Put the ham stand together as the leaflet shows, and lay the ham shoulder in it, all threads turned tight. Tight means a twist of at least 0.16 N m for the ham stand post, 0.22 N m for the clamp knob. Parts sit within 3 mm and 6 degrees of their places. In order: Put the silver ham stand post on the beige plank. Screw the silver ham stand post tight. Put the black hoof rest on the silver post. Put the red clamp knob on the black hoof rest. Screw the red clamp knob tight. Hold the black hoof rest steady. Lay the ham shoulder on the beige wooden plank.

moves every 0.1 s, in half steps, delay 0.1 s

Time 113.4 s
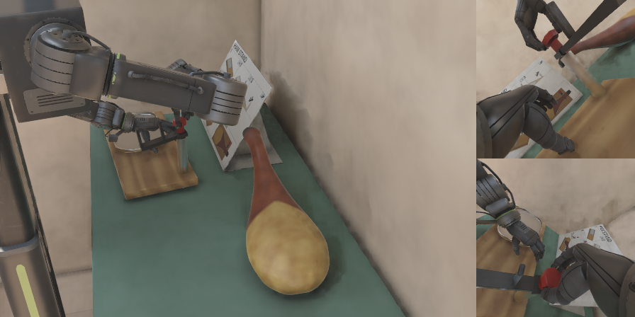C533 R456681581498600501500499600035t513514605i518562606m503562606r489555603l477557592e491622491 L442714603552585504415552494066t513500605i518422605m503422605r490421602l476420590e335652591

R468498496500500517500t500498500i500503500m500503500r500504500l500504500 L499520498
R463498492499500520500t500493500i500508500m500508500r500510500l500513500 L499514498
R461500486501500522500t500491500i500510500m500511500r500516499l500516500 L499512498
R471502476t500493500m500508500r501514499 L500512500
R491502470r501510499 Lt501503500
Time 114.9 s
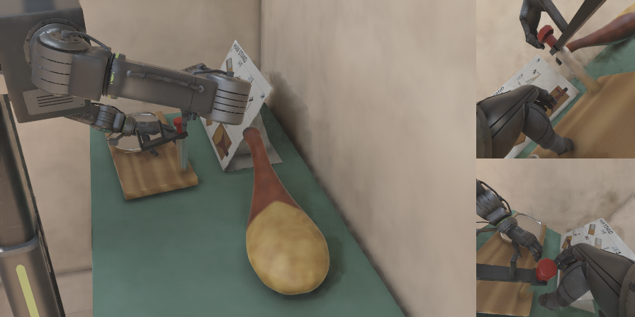C533 R461681578483599500500500600055t513505605i518573605m503572605r490573602l477575591e493619487 L442716602551586504414551494064t511498604i518422605m503422605r490421602l476420590e336653591

R425500484i500501500m500501500 Lt502510499
R465500468 L502510499
R510500473 Lt502511499
R541500486
R558502496
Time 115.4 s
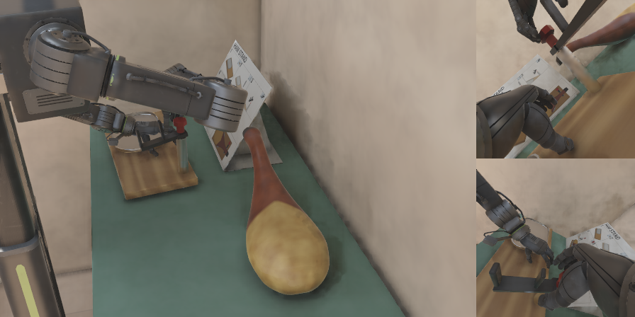C533 R450681576483599501499499600056t513505605i518573605m503573605r490579602l478578591e491623487 L442716602551586504415552494064t512498605i518422605m503422605r490421602l476420590e337653591

R569502498r499493501l499497501
R572502498m499495500r499492501e512472489 Lt502512498
R564502501m499492500l499500500e510476493 Lt502513498
R526500516i498493500m500493500r500500499l500501500e502488513
R476500529i499493500m500499500r500501500e491508533 Lt502513498
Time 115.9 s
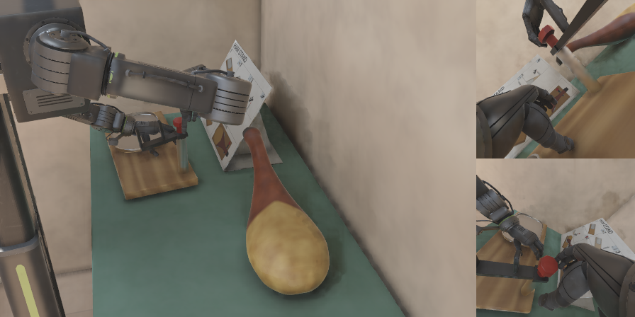C533 R461681577483599500499500600059t513505605i519579605m503574605r489572603l477575592e493619485 L442716602551586504414551494064t512498605i518422605m503422605r490421602l476420590e336653591

R428500526r500502500e485522538
R405500508i500500501m500502500e482534527
R427498483i500501500e491526501 Lt503513497
R464500467e499514481
R510500473 Lt503514497
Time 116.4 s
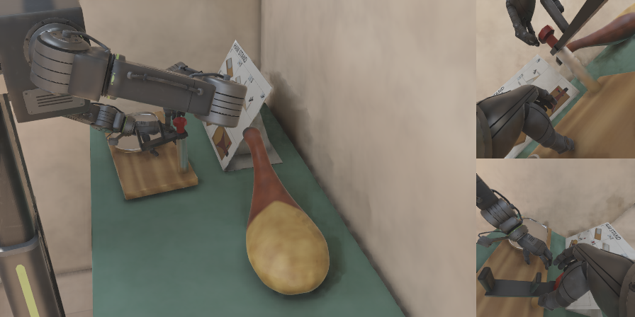C533 R449681578483599500500500600055t513505605i517573605m503573605r489574602l477576591e491622490 L442716602551586504414551494064t512498605i518422605m503422605r490421602l476420590e336653591

R540502487
R558502496r500496500l500497501
R567502497r499492500 Lt503513498
R572502498m499495500r499491500 Lt503512498
R564502501m499492500r499496500
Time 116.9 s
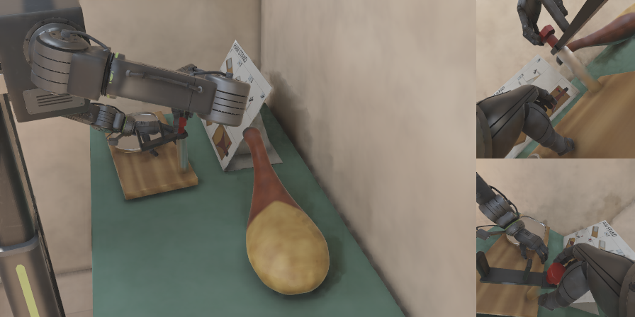C533 R457681577483599500499499600061t513505605i519578605m504579605r490574602l477575592e492620486 L442716603552586504415552494064t513498604i518422605m503422605r490421602l476420590e336654591

R526500516i499493501m499494500r500501500 Lt503512497
R476500529i499493501m500499500 Lt504511497
R427500525i500498500m500501500e486520539
R405500508 Lt506510498
R426500482i500501500 Lt506511498
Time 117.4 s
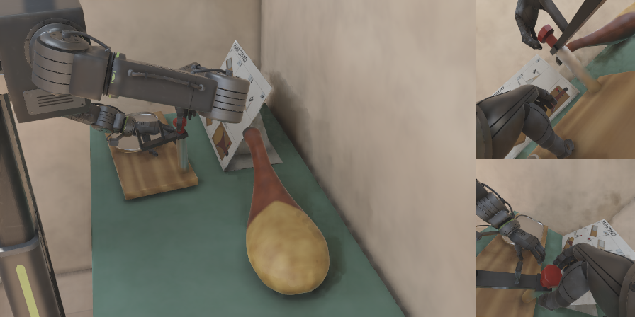C533 R455681580483599500500500600055t513505605i518572605m503573605r490574602l477575592e492620489 L442717603551586504414551494065t512499603i518422605m503422605r490421602l476420590e337654591

R464500467i500501500 Lt505512498
R509500471 Lt504513498
R541500486 Lt504514498
R558502496 Lt504512498
R568502496r499493500 Lt504514498
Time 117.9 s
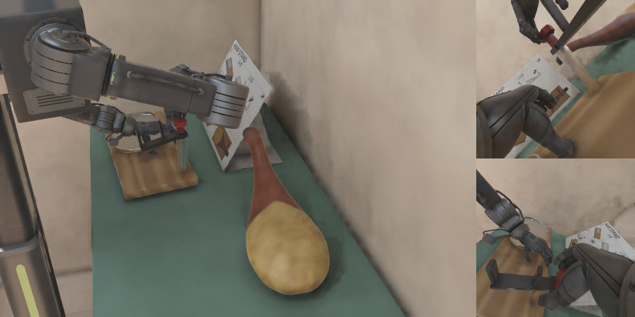C533 R451681576483599500499499600056t513505605i518573605m503574605r491580602l477577591e492622487 L442717603552586504415552494065t513499602i518422605m503422605r490421602l476420590e337654591

R571502496r499492500 Lt504512498
R562502500m499493500r499496500 Lt503515498
R517500517i499493501m500494500r500500501e500490517 Lt504512498
R471500532i499493501m500499500r500502500e491506539 Lt504514497
R458500530i500497500e489510537 Lt505511498
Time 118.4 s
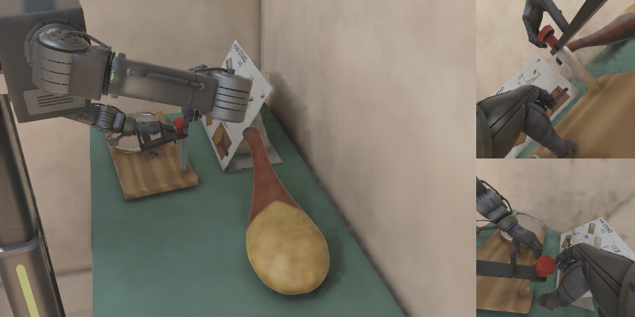C533 R462681578483599500500500600055t513505605i518574605m503572605r489573602l477575592e493618486 L442716602551586504415552494066t512500603i518422605m503422605r490421602l476420590e337654591

R471500518i500500499r500501500 Lt505514497
Ri500501500m500501500 Lt505512498
Lt504514498
Lt504512498
Lt504514498
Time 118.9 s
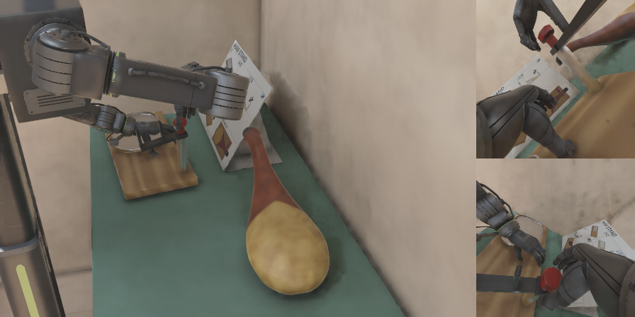C533 R457681581483599500500500600056t513505605i518573605m503573605r489574602l477575592e492619490 L442716603552586504415552494066t512500602i518422605m503422605r490421602l476420590e337654591

Lt504511498
hold
Lt503513497
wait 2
R467500494 Lt503511498
R438500488
R440500474
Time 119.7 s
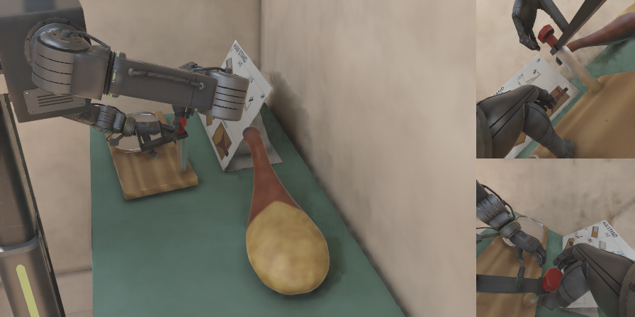C533 R456681581483599500500500600056t513505605i518573606m503573605r489574602l477575592e492619490 L442717603552586504415552494066t512500602i518422605m503422605r490421602l476420590e337654590

R469500466
R512500472
R541502486 Lt502513498
R558502496 Lt502514498
R567502497r499493500e512470489
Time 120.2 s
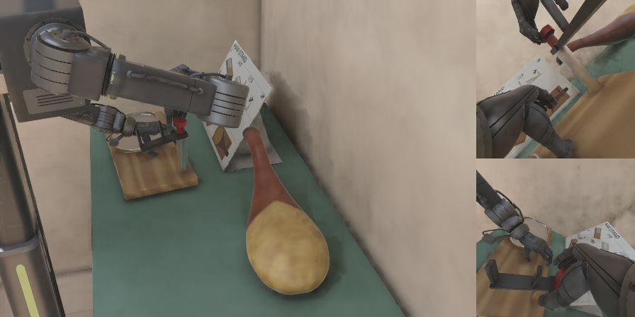C533 R452681576483599500499499600057t513505605i518573606m504576605r490580602l477576591e492621487 L442717603552585504415552494065t513500602i518422605m503422605r490421602l476420590e337654590

R569502498m499495500r499492500e512468489 Lt502512498
R562502500m499492500r500497500 Lt502512498
R523500515r501500500
R475500527i499493500m500499500r500501500
R427500525i500498500m500501500r500501500
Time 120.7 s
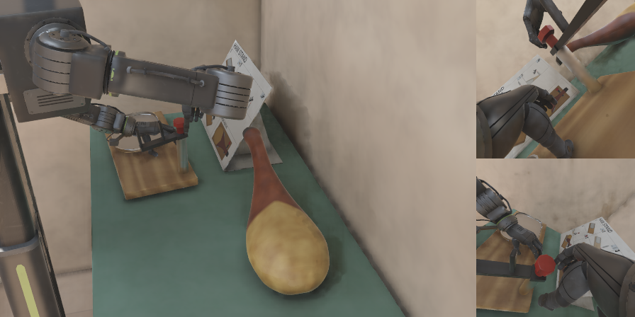C533 R462681578483599500500500600055t513505605i518574605m503572605r490573602l477575592e493616486 L442717602552586504415552494066t512500602i518422605m503422605r490421602l476420590e337654590

R407500507
R427500483i500501500r500501500
R464498467i500501500
R509500471
R538500485e512478482
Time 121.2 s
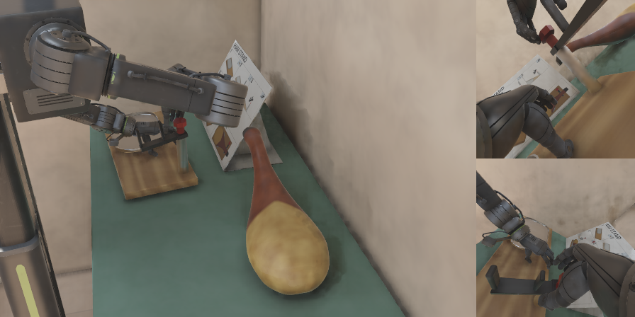C533 R449681578483599500500500600055t513505605i518573605m503573605r489574602l477575592e491622489 L442717602552585504415552494066t512500602i518422605m503422605r490421602l476420590e337654590

R557502494r500496500
R567502497r499492500
R572502498r499491500 Lt502512498
R564502501m499492500r499496500 Lt502514498
R525500514i498493501m499494500r500501500 Lt502511498
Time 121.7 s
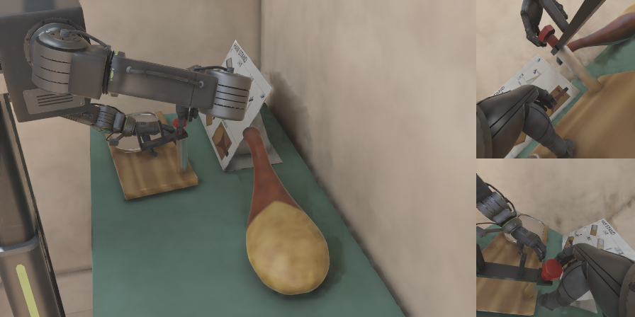C533 R460682577483599500499500600060t513505605i519579605m503575605r489572602l477575592e493617486 L442717603552585504415552494065t513500602i518422605m503422605r490421602l476420590e337654590

R475500527i499493501m500499500 Lt502513498
R427500525i500497500
R405500508i500500499e484530529 Lt503513498
R425498484m500501500
R462498468i500502500
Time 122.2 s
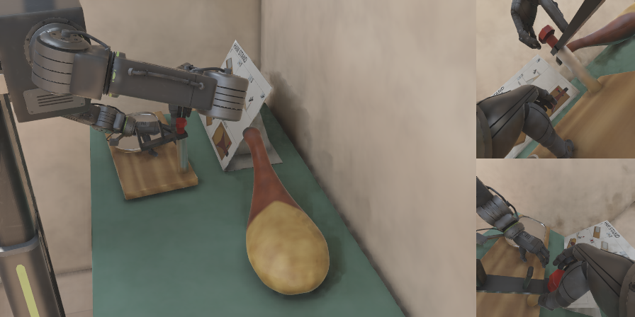C533 R451682580483599500500500600055t513505605i518572605m503573605r489574602l477575592e492620491 L442717603552585504415552494066t512500602i518422605m503422605r490421602l476420590e337654590

R509500471
R540502487
R560502494
R567502497r499493501
R571502496r499492501
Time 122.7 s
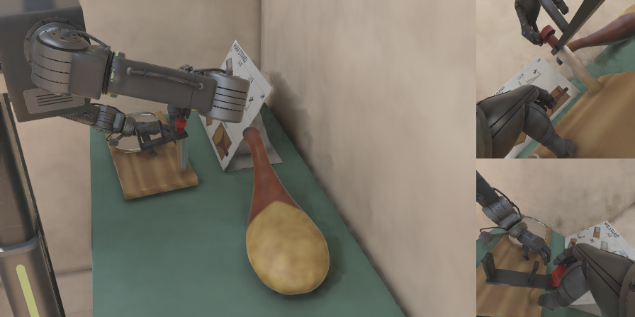C533 R454682577483599500499499600059t513505605i518574605m504579606r490578602l477576591e492619487 L442717603552585504415552494065t513499602i518422605m503422605r490421602l476420590e337654590

R564502501m499492499r500496501
R525500514i498493500m499494499r500501500
R476498529i499493500m500499500r500502500e493504535
R427500525i500498500e486522539
R405500508
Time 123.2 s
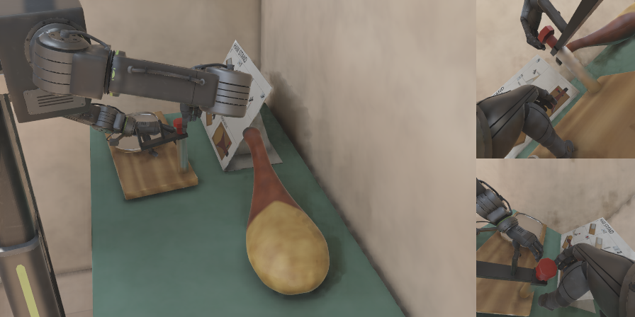C533 R460682579483599500500500600055t513505605i517572605m503572605r490574602l477575592e493616488 L442717602552586504415552494066t512500602i518422605m503422605r490421602l476420590e337654590

R426500482i500501500
R462500468
R509500471
R540500487
R558502496r500496500
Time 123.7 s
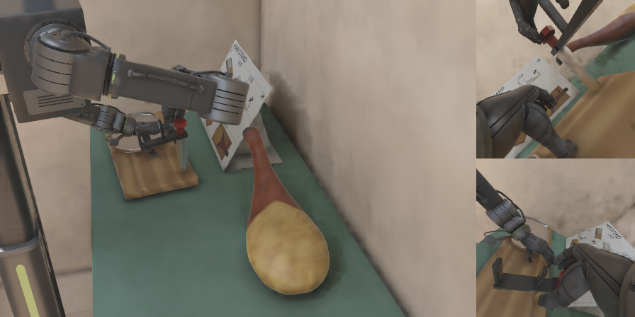C533 R450682576483599501499499600055t513505605i517573605m503573605r490579602l477578591e492621489 L442717603552585504415552494066t512500602i518422605m503422605r490421602l476420590e337654591

R567502497r499493500
R571502496r499492500e511470487
R564502501m499493500e509468496
R526500516i499493501m499494500r499500500e500486514
R475500527i499493501m500499500r500502500e491508533
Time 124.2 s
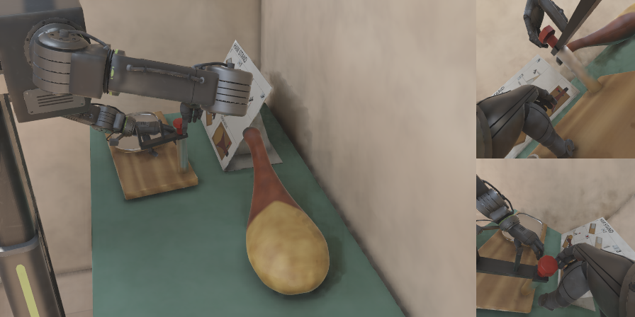C533 R462682577483599500499500600057t513505605i518576605m503573605r489572602l477575592e494615486 L442717603552585504415552494066t512500602i518422605m503422605r490421602l476420590e337654590

R427498525i500498501
R405500508
R427498483i500501500m500501500
R464498467
R509500471
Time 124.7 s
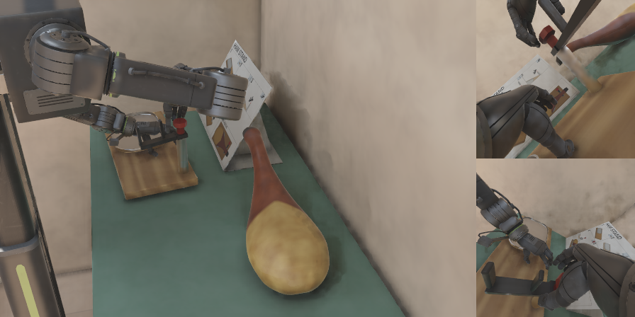C533 R449682578483599500500500600055t513505605i518573606m503573605r489574602l477575592e491620491 L442717603552585504415552494066t512500602i518422605m503422605r490421602l476420590e337654591

R538502485
R558502496r500496500
R562502500r499493500
R540502516m499495500r499492500e504480512
R512502531m499492500
